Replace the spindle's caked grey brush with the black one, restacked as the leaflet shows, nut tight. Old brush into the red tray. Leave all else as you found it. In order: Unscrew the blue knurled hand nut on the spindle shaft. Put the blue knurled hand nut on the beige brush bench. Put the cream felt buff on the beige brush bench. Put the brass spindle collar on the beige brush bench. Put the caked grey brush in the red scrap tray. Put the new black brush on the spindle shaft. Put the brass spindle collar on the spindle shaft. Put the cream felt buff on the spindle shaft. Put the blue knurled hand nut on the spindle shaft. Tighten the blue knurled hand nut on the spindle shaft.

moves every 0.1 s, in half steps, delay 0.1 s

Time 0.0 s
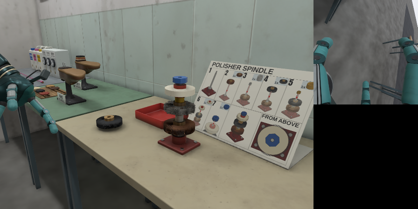C518 R416555376540559430438461432148t500416653i573542653m427542653e343516457

hold
R506498508502498501500t500506500i495497500m505497500
R513494522504496501500t500512500i490494500m510494500
R526486540507490504500i490494500m510494500
R538480561512484505500t500509500i491495500m509495500
R548474577515482504500t500506500i491495500m509495500
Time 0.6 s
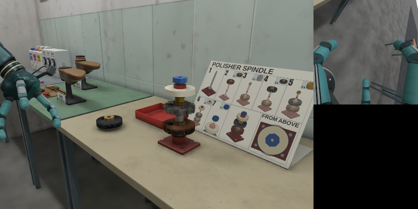C518 R419554381541562433441462429131t500426653i564537653m436537653e340517455

R553472586516480506500t500505500i491495500m509495500
R553470589518478507500t500505500i491495500m509495500
R552472591518478507500t500507500i491495500m509495500
R548470592518478507500t500508500i490495500m510495500
R542470596518478507500t500508500m508495500
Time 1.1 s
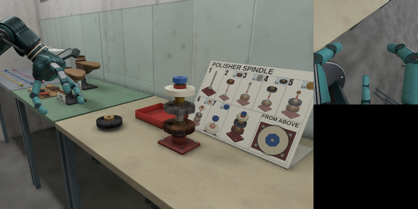C518 R433547404548573451457471414106t500435653i551530653m449530653e340519442

R537470599519478505500t500508500i496498500m504498500
R533470601520478507500t500508500i498499500m502499500
R525468601519478508500t500497500i498499500m502499500
R517468601518478507500t500505500i486492498m514492498
R510468603519478505500t500502500i499499500m501500500
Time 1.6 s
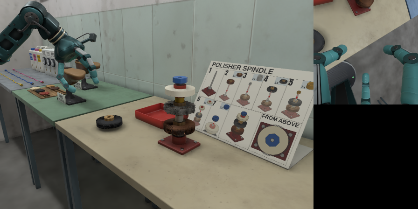C518 R443538433551583475478485404088t500444653i544525653m456525653e352522433

R502468603520476507500m498501500
R494468604519478508500t500504499i500500499m499500500
R485468602518478507500t500502500i503502500m497502500
R478470601518478507500t500501500
R473470600518478507500
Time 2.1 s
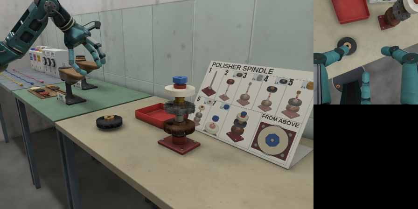C518 R442530462548588499499500400079t500450653i541523652m459524652e364522433

R467470598519478508500
R462470596520478507500
R458472593519478505500
R456472593518478507500
R455472591518478507500
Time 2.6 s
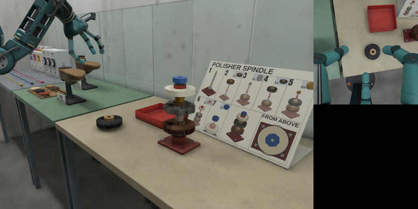C518 R432522489541589522518516403083t500450653i543525653m457525653e371522437

R456476586518480507500
R463480569515484507500
R474486546512488505500
R487492525
hold
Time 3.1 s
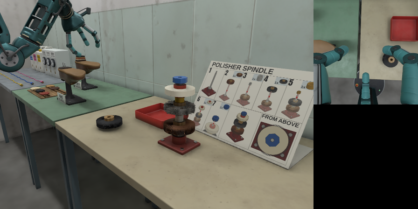C518 R422516507532587538530529409083t500450653i543525653m457525653e374521442

R499500502
R500500500
hold
R501500498500498500500 B500500498
B500500492
B500500484
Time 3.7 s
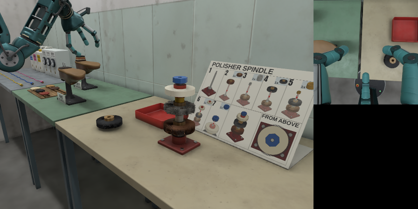C518 R422516508532587539531529410083t500450653i543525653m457525653e374521443

R500500500 B500500475
B500500467
R501500498 B500500460
B500500453
B500500446
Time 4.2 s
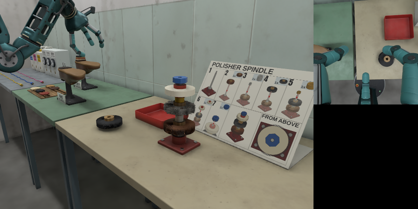C518 R430516500535587536522529407083t500450653i543525653m457525653e376521439

R501500498500502500500 B500500440
B500500435
B500500430
B500500425
B500500422
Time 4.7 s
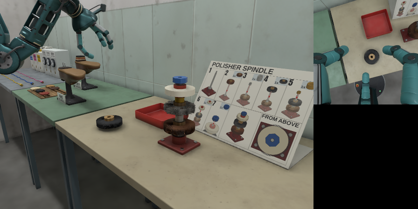C518 R445516480542587527502529404083t500450653i543525653m457525653e380521432

B500500419
B500500417
B500500416
B500500415
B500500416
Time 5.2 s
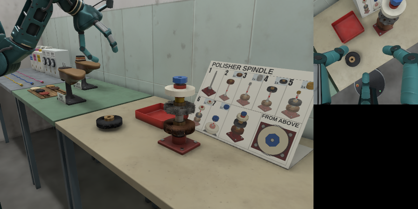C518 R458516445549587512471529409083t500450653i543525653m457525653e381521421

B500500417
B500500419
B500500422
B500500426
B500500431
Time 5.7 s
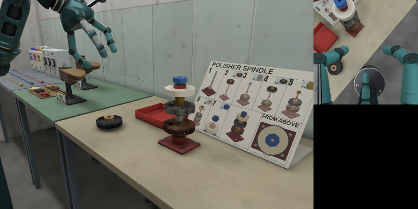C518 R460516412550587499447529420083t500450653i543525653m457525653e379521410

B500500435
B500500440
B500500447
B500500454
B500500461
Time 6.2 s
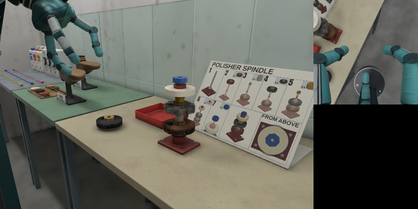C518 R454516382548587485428529437083t500450653i543525653m457525653e375521402

R500500503 B500500469
B500500476
B500500484
R502498501500498500500
B502500503
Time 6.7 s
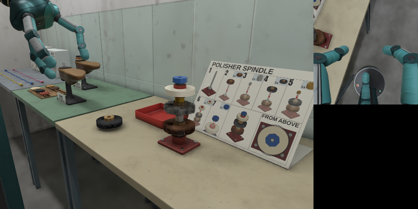C518 R449516371546587480421529445083t500450653i543525653m457525653e373521399

B508500514
B515500527
R504504498 B522501540
R507504498 B529501551
B534502559
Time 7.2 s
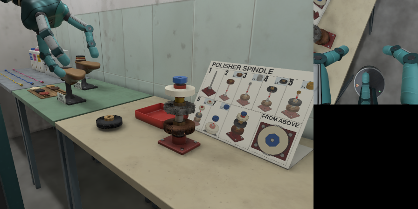C518 R456516375548586484426530439083t500450653i543525653m457525653e379521397

B538502567
B542503573
R500500503 B544503576
B544503577
B543503576
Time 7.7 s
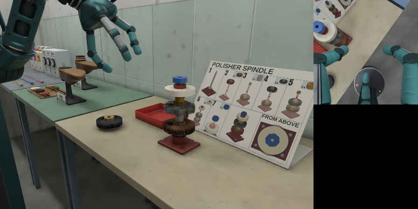C518 R482516393550586496444529423083t500450653i543525653m457525653e402521395

B542503573
B539503568
B535502561
B530502551
B524501541
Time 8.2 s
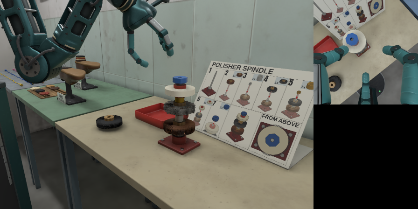C518 R503516419549587510466529411083t500450653i543525653m457525653e424521399

B517501529
B510501516
R495498496
hold
hold
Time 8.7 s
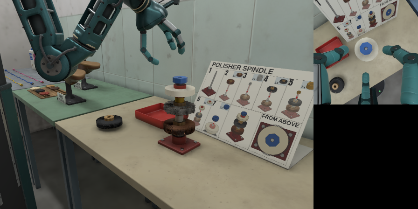C518 R510516429548587514474529408083t500450653i543525653m457525653e433521402

hold
hold
hold
R502500501
hold
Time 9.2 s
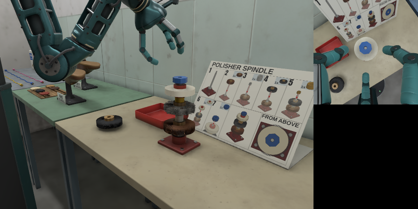C518 R509516428548587514474529408083t500450653i543525653m457525653e433521402

hold
hold
R504504501499500504500
R509508502498500509500
R513514503494500516500
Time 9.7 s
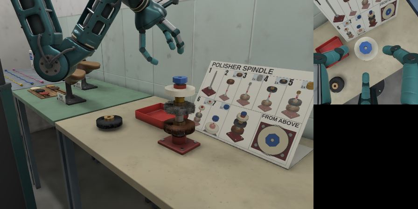C518 R509517429547587514474529408083t500450653i543525653m457525653e433520402

R518518507492500522500
R522524508491500529500
R525526508490500531500
R525526508490500531500
R522526508491502532500
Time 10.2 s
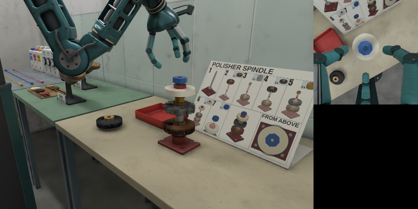C518 R514522430527596508469516406083t500450653i543525653m457525653e446517404

R520524507491502529500
R519522505492500525500
R515516504495500519500
R509510502497500510500
R504504501499500504500
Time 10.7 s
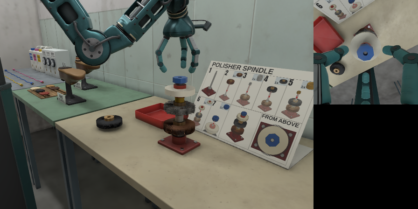C518 R518528431503600501466502406083t500450653i543525653m457525653e459511407

hold
hold
hold
R500504500500506500500
R500508497500512500500
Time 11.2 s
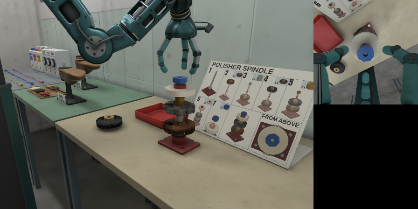C518 R519529431500600500466500406083t500450653i543525653m457525653e460510407

R498512496500520500500
R498516493498530499500
R498518490500536500500
R498518490500536500500
R499514489500538500500
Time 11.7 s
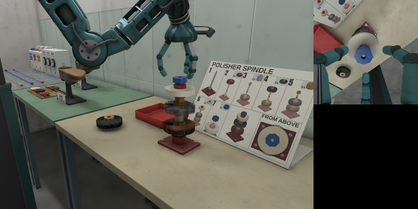C518 R518533430500600500446500416083t500450653i543525653m457525653e455512407

R496514489498538499500
R497512487500538497500
R497510487501536498500
R496508489500532500500
R493506489500526500500
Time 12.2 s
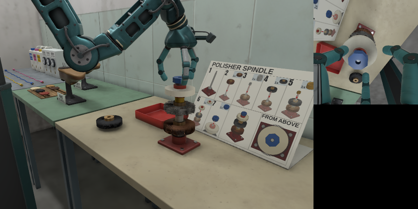C518 R518536427500600500420500439083t500450653i543525653m457525653e449515407

R481502489500514500500
R468500491
R473500501
R483502514499500502500
R485500521t500507500
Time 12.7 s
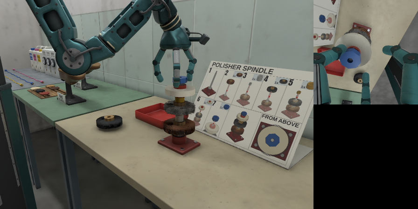C518 R514537425501600500413501450087t500444653i543525653m457525653e444517406

R481500523t500509499
R478500520t500511499
R476500516t500513499
R475500508t500514499
R473500501t500515499
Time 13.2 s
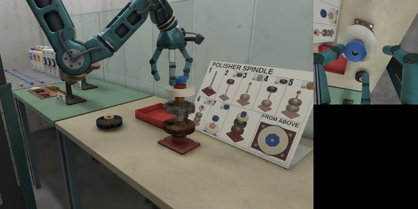C518 R511537430501600500413500450088t500443652i543525653m457525653e443518408

R473500495t500516499
R475500489t500517499
R479500482t500516499
R483500473t500513498
R489500470t500508499
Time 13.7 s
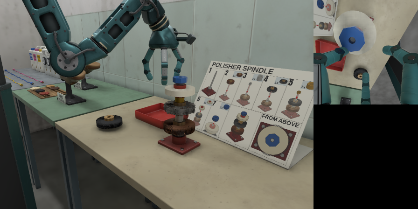C518 R504537432500600500414500448080t500454652i543525653m457525653e439519407

R494500469t500502500
R498502472t500496501
R501502477t500493501
R504500480t500491501
R508500481t500490501
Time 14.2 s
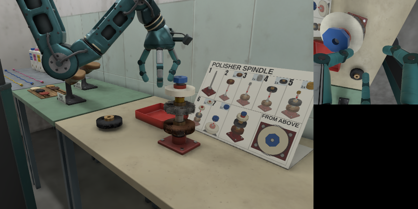C518 R502537425500600500414500449075t500461651i543525653m457525653e436520405

R515500482t500489501
R521500481t500489501
R526500488t500488501
R528500495t500487501
R530500502t500486501
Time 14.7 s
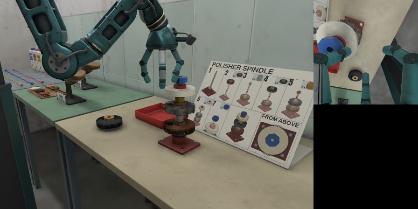C518 R504537419500600500413500450079t500456652i543525653m457525653e438519404

R530502507t500485501
R528502516t500484501
R525502523t500484501
R519500527t500488500
R511500527
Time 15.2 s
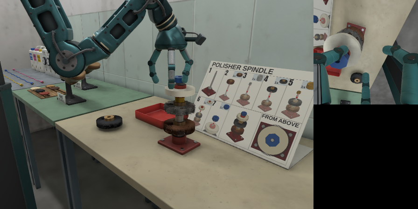C518 R511537419500600500413500451085t500447653i543525653m457525653e443518405

R504500527t500498500
R501500524t500502500
R498500522t500505500
R495500522t500508500
R490500521t500509500
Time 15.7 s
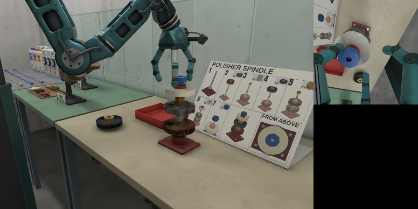C518 R513537425500600500413500450090t500439653i543525653m457525653e444517407

R485500521t500511500
R480500517t500512499
R477500515t500513499
R475500508t500514499
R476498501t500515499
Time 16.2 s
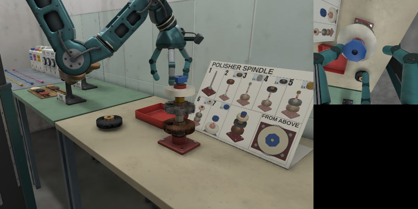C518 R511537430500600500413500450088t500442652i543525653m457525653e443518408

R477498494t500516499
R476500488t500516499
R478500479t500516499
R482500472t500515499
R489498467t500510499
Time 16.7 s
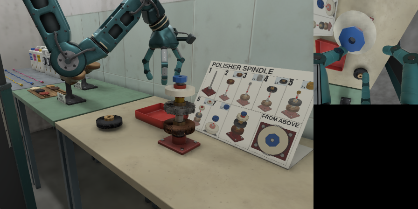C518 R504537432500600500414500448082t500452652i543525653m457525653e439519407

R494498469t500503499
R499502473t500497500
R502502478t500494501
R504500483t500491501
R508500481t500489502
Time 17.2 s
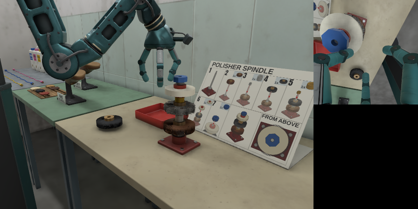C518 R502537424500600500414500449075t500461651i543525653m457525653e436520405

R515500482t500488501
R523500482t500488501
R527500489t500487501
R529500496t500486501
R529500506t500486501
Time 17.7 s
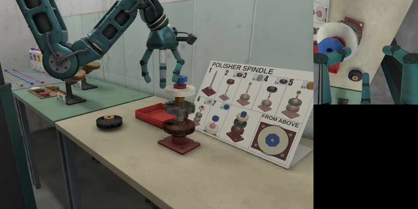C518 R505536419500600500413500450079t500456652i543525653m457525653e438519404

R528500513t500485500
R526500519t500484500
R523500525t500485500
R517500527
R508500528
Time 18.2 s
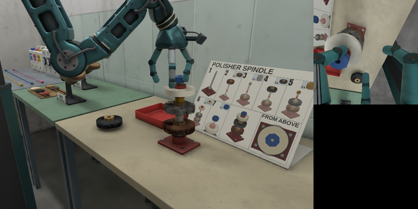C518 R511536419500600500413500451087t500444652i543525653m457525653e443518405

R502500525t500501500
R499500523t500504500
R498500522t500506500
R495500522t500508500
R488500524t500510500
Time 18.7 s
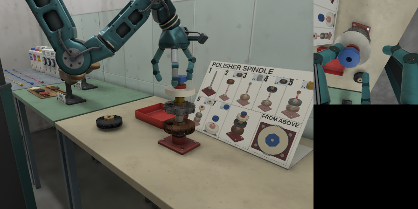C518 R513536425500600500413500450090t500439652i543525653m457525653e445517407

R485500521t500511500
R485500511t500512500
R489500504t500513500
Rt500514500
Rt500515500
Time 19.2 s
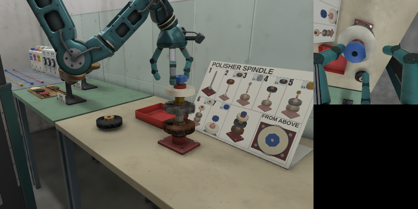C518 R511536429500600500413500450088t500443652i543525653m457525653e444517408

R493500496t500515499
R484500500t500516499
R476498504t500516499
R473498501t500517498
R473500495t500518498
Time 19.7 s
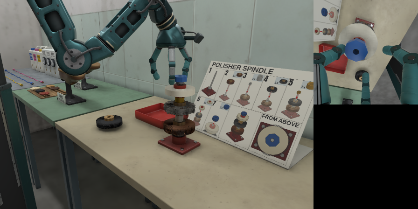C518 R510536431501600500414501449086t500445653i543525653m457525653e443518408

R474500491t500518498
R476498482t500518498
R479498475
R486500470t500509498
R492500472t500501499
